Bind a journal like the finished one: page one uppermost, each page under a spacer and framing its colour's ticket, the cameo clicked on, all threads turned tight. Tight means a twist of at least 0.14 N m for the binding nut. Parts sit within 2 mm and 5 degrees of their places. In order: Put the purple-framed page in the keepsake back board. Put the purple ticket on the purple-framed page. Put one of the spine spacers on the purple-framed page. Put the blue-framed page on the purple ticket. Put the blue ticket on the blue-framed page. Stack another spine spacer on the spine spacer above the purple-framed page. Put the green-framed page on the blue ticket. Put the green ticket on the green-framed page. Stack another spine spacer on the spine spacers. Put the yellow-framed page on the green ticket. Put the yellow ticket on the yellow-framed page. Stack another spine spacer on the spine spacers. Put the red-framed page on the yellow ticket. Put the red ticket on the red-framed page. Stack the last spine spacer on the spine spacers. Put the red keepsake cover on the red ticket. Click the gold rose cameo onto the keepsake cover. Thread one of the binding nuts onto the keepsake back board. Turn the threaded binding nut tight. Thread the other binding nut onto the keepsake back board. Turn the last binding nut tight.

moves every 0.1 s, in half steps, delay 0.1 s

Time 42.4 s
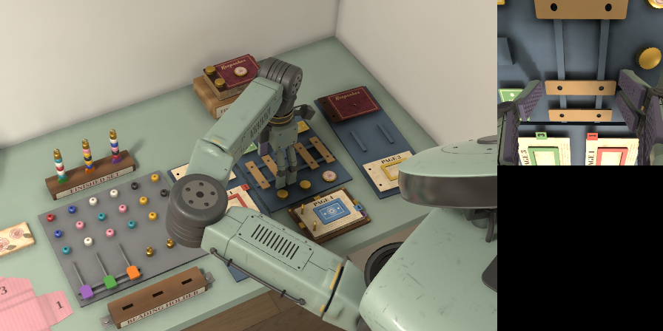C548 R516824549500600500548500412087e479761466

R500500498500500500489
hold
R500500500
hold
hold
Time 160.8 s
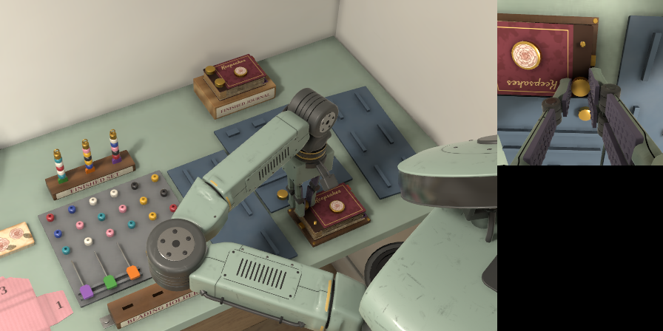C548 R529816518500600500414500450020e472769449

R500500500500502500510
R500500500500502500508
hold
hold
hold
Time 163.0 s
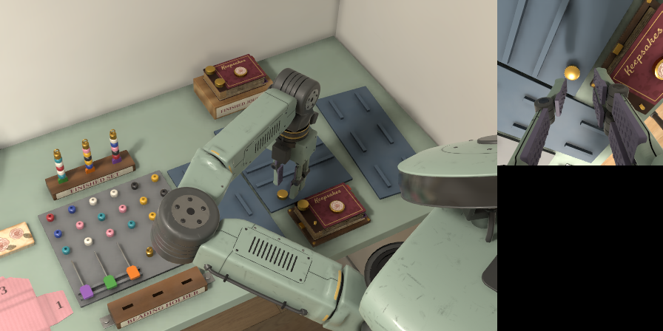C548 R521814529500600500588500452032e476751451

R492520510500404500500
R494518508500414500500
R496510504502448500500
R498504502
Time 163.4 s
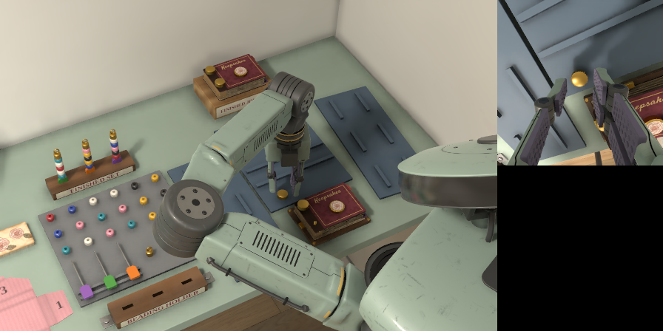C548 R520818531500600500599500513032e477748452

hold
hold
R500514500
R500526500
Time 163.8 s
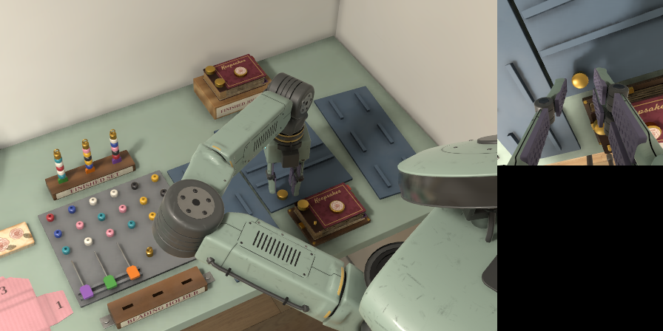C548 R520819531500600500599500516032e477748451

R500528500
R500520500
R500510500
R500504500
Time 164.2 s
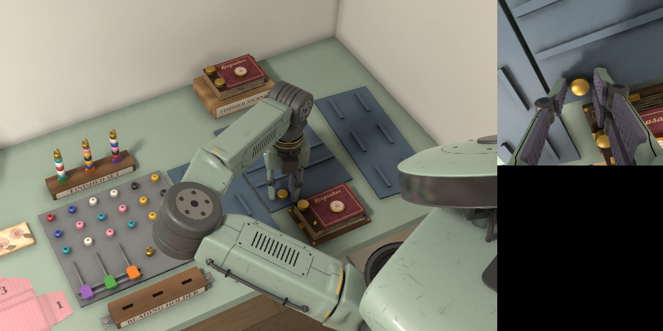C548 R520823531500600500599500516032e477750452

hold
R500500500500500500483
hold
hold
hold
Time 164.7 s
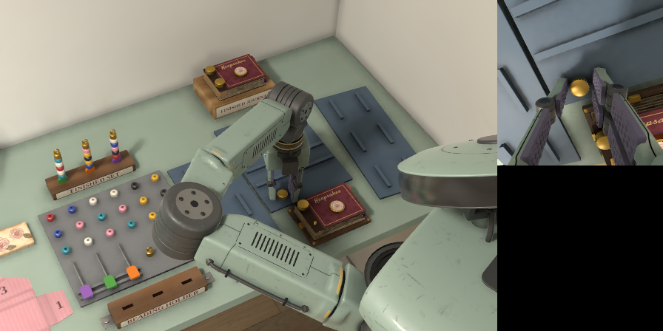C548 R520823531500600500599500516028e477750452

hold
hold
hold
hold
R500484500500496500500
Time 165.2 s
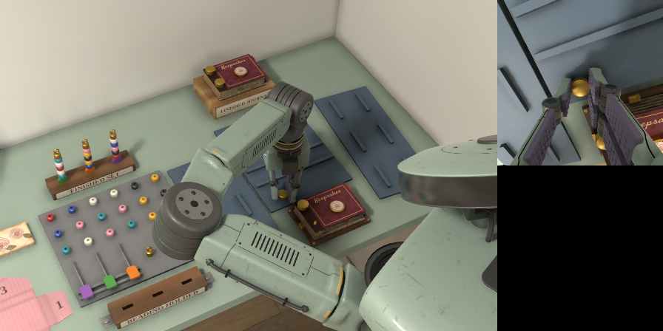C548 R520823531500600500599500516020e477750452

R500464498500486500500
R504446492500454500500e502486490
R512442484500422500500e502486488
R522456466498406500500e498494482
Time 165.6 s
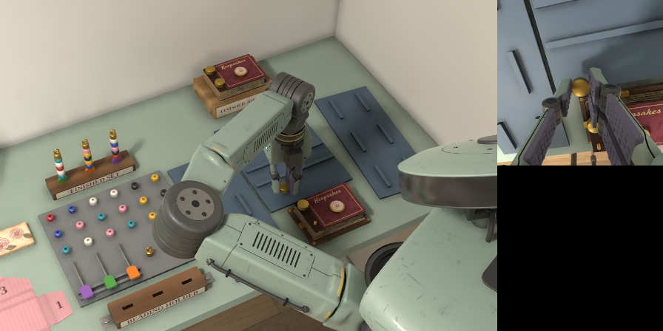C548 R520815530500600501593500538020e477748451

R532474452498402500500e496494476
R538490442500400500500e492504472
R540498440500398500500e492502472
R538506440498402498500e496498474
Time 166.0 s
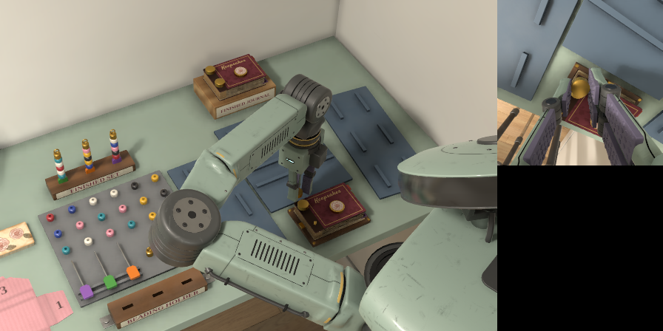C548 R528810518499600501537499593020e476747444

R538508444498406498500e494504478
R530510454500422500500e496504484
R522510466500442500500
R510508484498468500500
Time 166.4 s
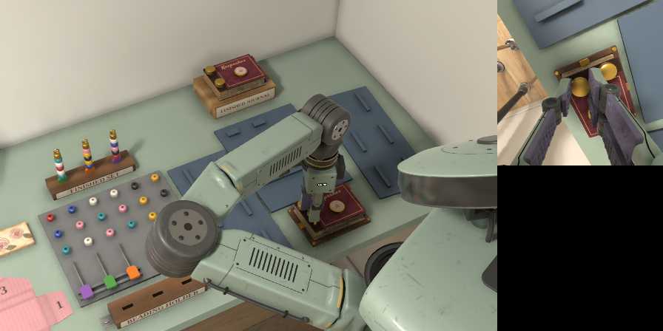C548 R534812508499600501483499598020e475746440

R504504494
hold
hold
R500502502502486500500
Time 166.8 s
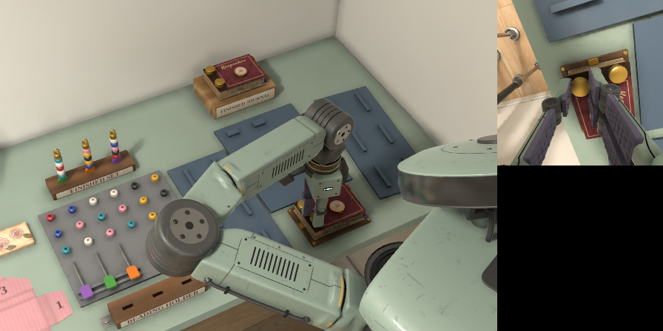C548 R535813508500600500477500597020e475745440

R500506502502472500500
R500508500500464500500
R500510500500466498500
R500510500500478498500
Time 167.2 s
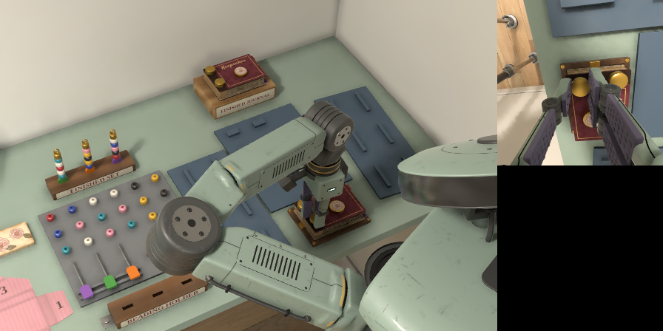C548 R535814508500600500459500591020e476744440

R500510500
hold
R500502500
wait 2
R500502500500522502504
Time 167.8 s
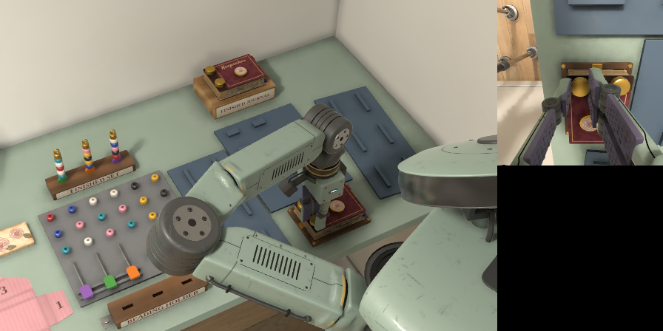C548 R535815508501600500453500588020e476743439

R500502500500550502500
R500502500500580500500e488538506
R500502502500602500500
R500502502500612500500
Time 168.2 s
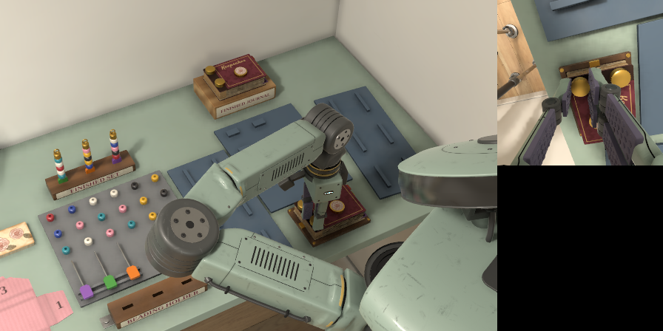C548 R535816508500600500483500598020e475747440

R500502502500616500500
R500502502500616498500e490548510
R500502502500616498500
R500502502500616500500
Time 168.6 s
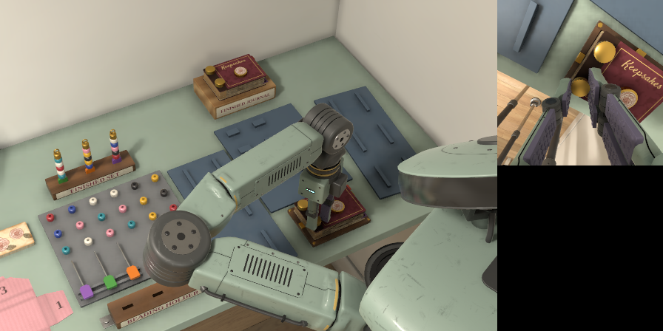C548 R535816508500600500559500581020e473755442

R500502502500616500500
R500502502500616500500
R500502502500616500500e496538510
R500502500500616500500
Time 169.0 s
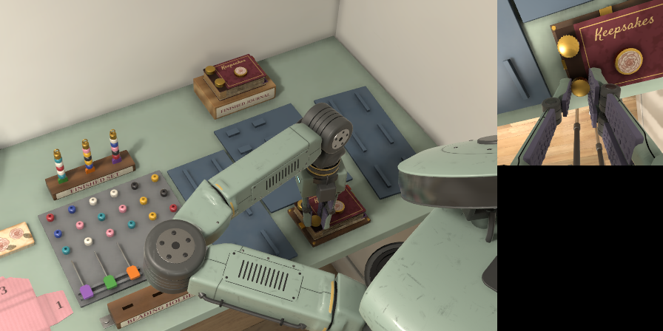C548 R535816508500600500599500512020e472762444

R502500500500614500500
R502502500500616500500e500498500
R500502500500614500500
R500502500500612500500
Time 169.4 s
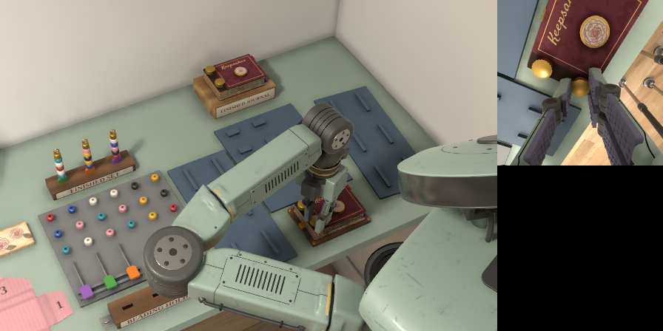C548 R535816508500600500576500434020e471767445

R500502500500616500500e502492500
R500502500500616500500
R500502500500616500500
R500502500500614500500e502500502
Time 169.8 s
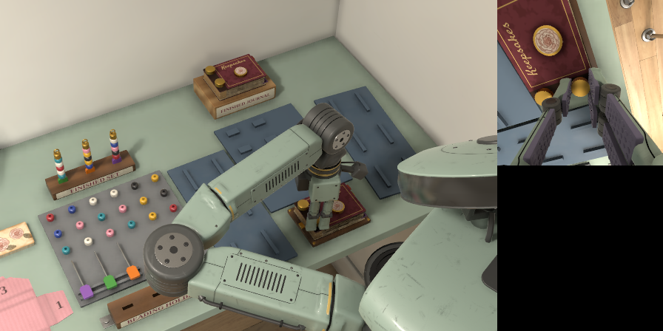C548 R535816508500600500494500400020e471768445

R500502500500614500500e502488498
R500502500500616500500
R500502500500614500500e500510502
R500502500500614500500e502492500
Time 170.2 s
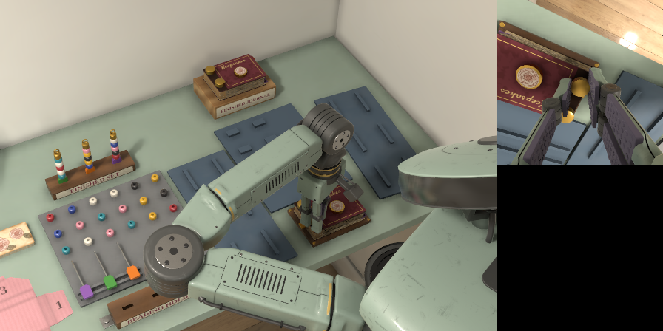C548 R535816508500600500430500428020e471767445

R500502500500616500500
R500502500500618500500
R500500500500610500500
R500500500500592500500
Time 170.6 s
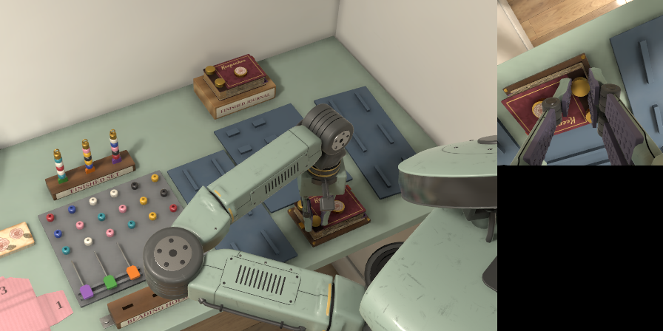C548 R535816508500600500400500502020e471768445

R500500502500566500500
R500500502500538500500
hold
hold
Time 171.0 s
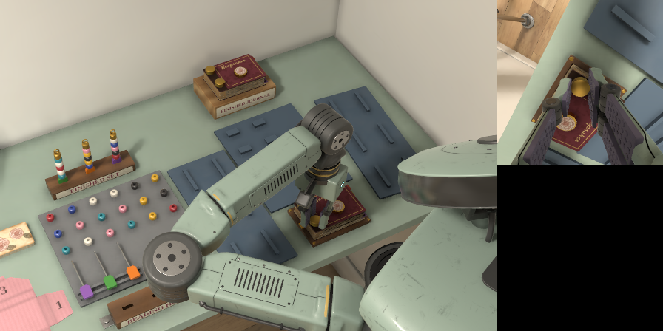C548 R535816508500600500414500550020e471772446

hold
R500502500500478500510
R500500500500452500508
R500500500500422500500
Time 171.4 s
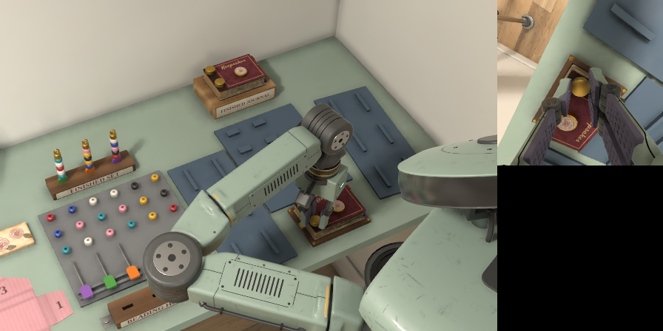C548 R535816508500600500411500547022e471772446

R500500500500400500500
R500500500500388500500
R500500500500388500500
R500500500500388500500
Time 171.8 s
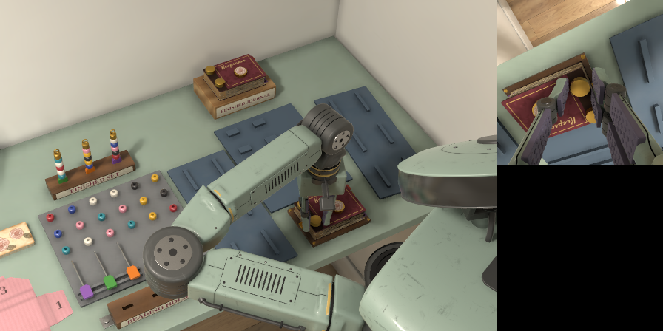C548 R535816508500600500402500482028e471767445

R500498500500386500500
R500498500500388500500
R500500500500388500500
R502500502500390500500
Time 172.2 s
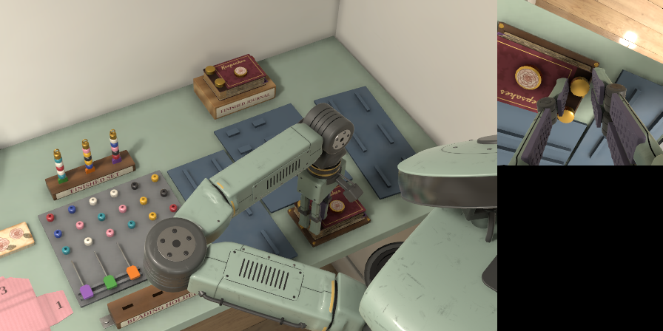C548 R535816508500600500445500417028e472759443

R500500502500386500500
R500500500500386500500
R498500500500388500500
R500498500500386500500
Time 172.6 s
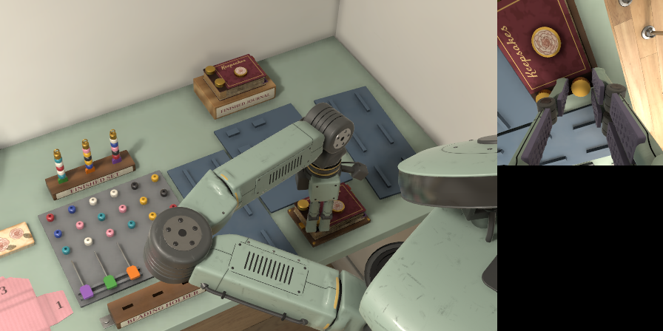C548 R535816508500600500521500402028e474752442

R500500500502388500500e504488494
R500500500502388500500e502496496
R498500500500388500500e498504498
R498500500500388500500e498504500
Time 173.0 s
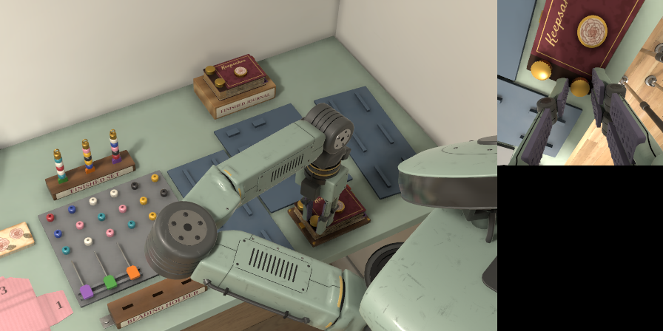C548 R535816508500600500586500448028e475747441

R500500500500388500500
R500500500500388500500e500500500
R500500500500388500500e500500498
R500500500500388500500e498506500
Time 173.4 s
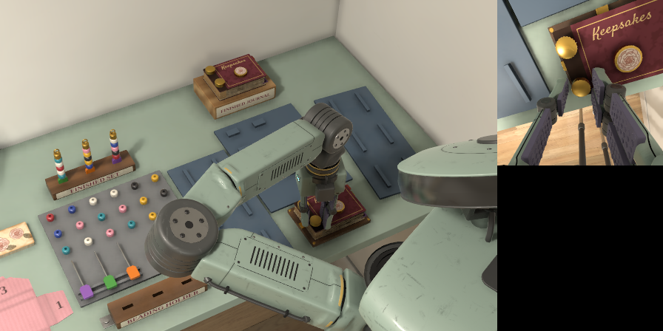C548 R535816508500600500593500536028e475747440

R500500498500386500500e500500498
R502500500500388500500e500498500
R500500500500388500500e500504502
R500500500500388500500e502496500
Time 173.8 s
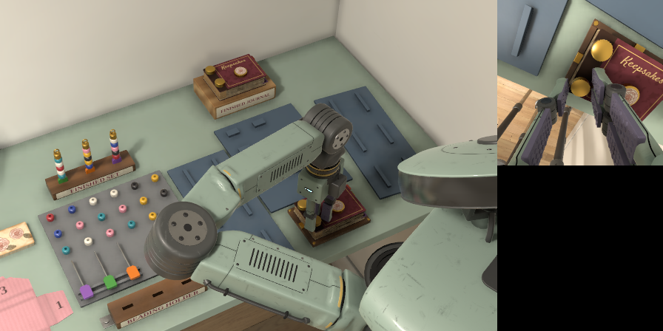C548 R535816508500600500539500592028e475747440

R500500498500390500500
R500500498500410500500
R500500500500438502486
R500500500500488500500
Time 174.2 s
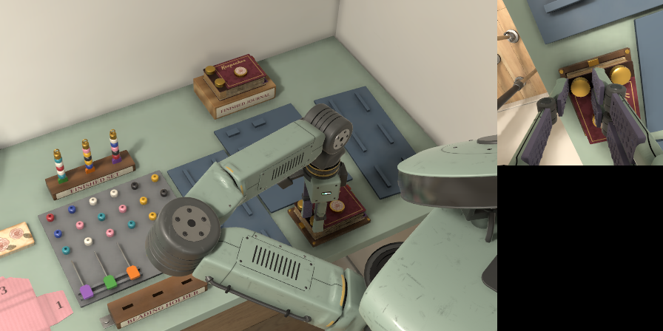C548 R535816508500600500475500597028e476743439

R500500500500534500500
R500500500500576500500e486536504
R500500502500602500500
R500500502500614500500
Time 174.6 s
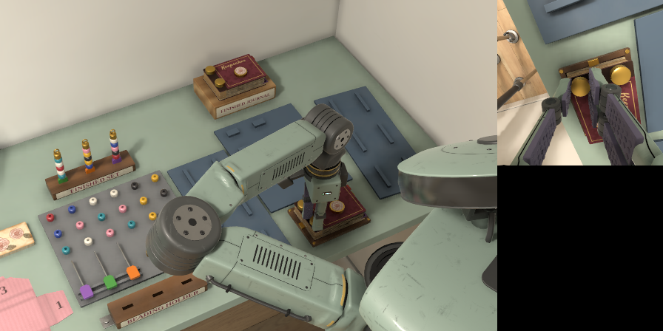C548 R535816508500600500490500600020e476745440

R500500502500616500500
R500500502500612500500
R500500502500614500500e490546510
R500500502500616500500
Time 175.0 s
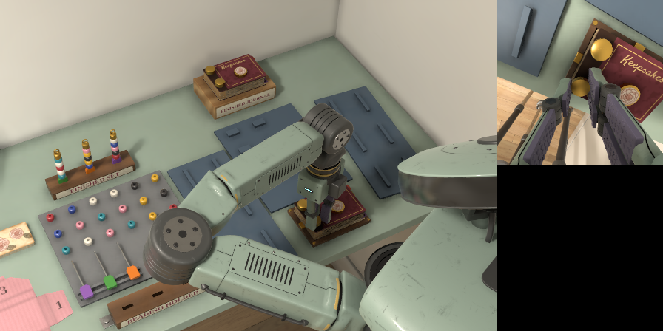C548 R535816508500600500573500568020e473755442

R500500502500614500500
R500500502500614500500
R502500500500616500500
R502500500500616500500
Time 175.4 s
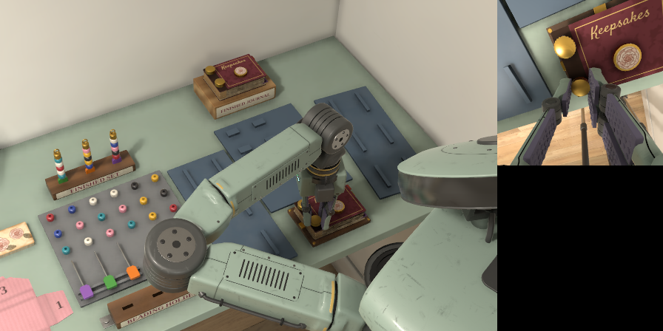C548 R535816508500600500600500493020e472763443

R502500500500616500500e498538512
R500500502498614500500e496528508
R500502500498614500500e500498502
R500500500500614500500
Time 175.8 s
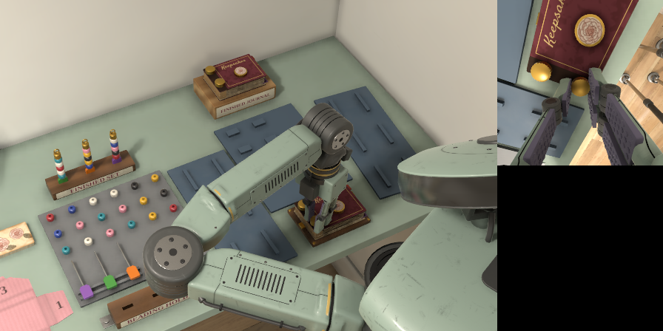C548 R535816508500600500570500429020e471768445

R502500500500614500500
R500500500500616500500e500494498
R500500500500616500500e502484498
R500500500500616500500
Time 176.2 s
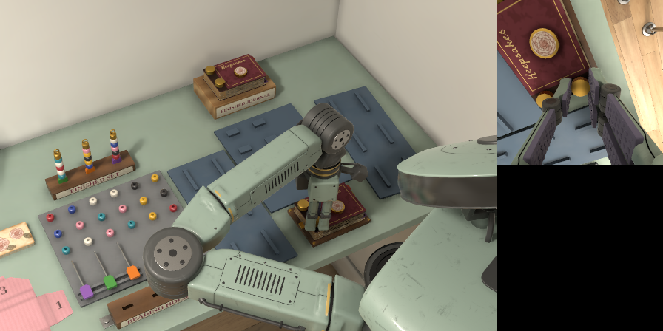C548 R535816508500600500496500400020e471768445

R500500500500614500500e500502500
R500500500500614500500e500488496
R500500500500614500500
R500500500500616500500e500514504
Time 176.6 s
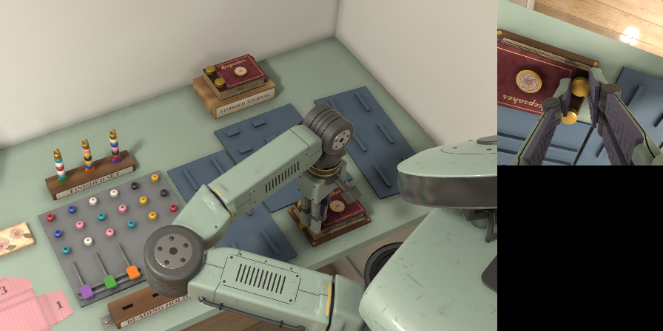C548 R535816508500600500424500435020e471766445

R500500500500618500500e500496498
R500500500500616500500
R498500500500610500500
R498500500500594500500
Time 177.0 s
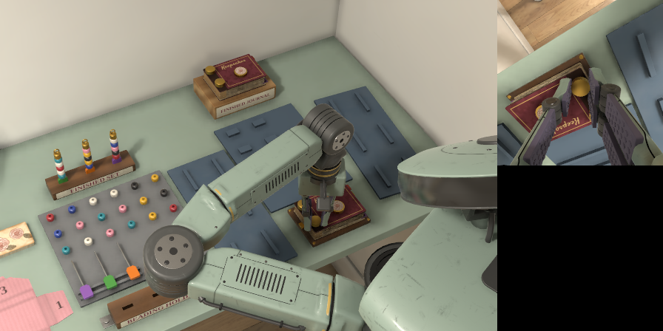C548 R535816508500600500401500512020e471767445

R500500500500570500500
R500500500500538500500
hold
hold
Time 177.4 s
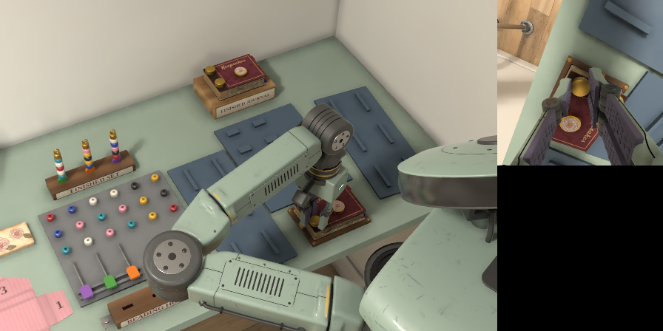C548 R535816508500600500419500559020e471771445

hold
R500500500500476500510
R500500500500450500508
R500500500500420500500
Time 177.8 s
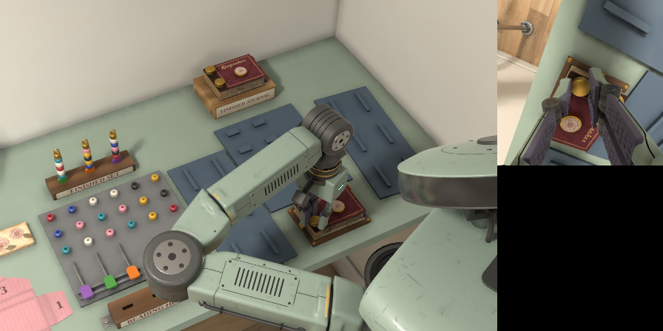C548 R535816508500600500414500551022e471770445

R500500500500398500500
R500500500500390500500
R500500500500384500500
R500500502500384500500
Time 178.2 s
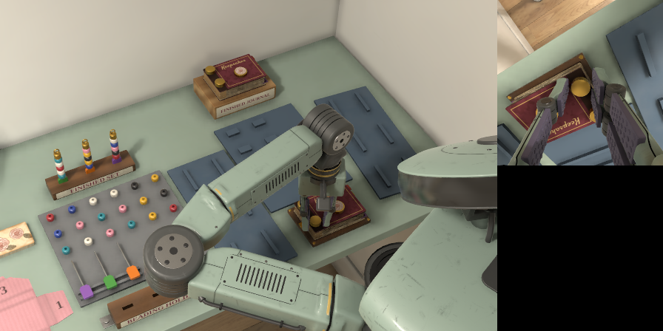C548 R535816508500600500400500492028e471765444

R500500500500384500500
R500500500500386500500
R500500500500386500500
R500498502500386500500
